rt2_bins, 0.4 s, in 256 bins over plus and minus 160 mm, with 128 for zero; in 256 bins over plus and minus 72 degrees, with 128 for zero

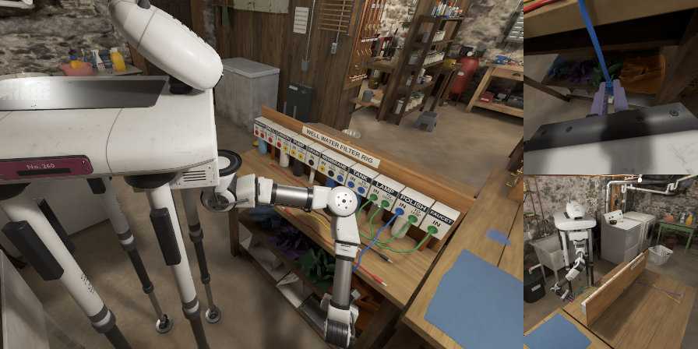R 641 -181 767, 50 70 -51, 78 -62 -8, 11. Base. Camera 243 -577 1625, 17 79 -59, 98 -18 4

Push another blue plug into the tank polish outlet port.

0 127 120 194 114 139 85 254 128 128 128
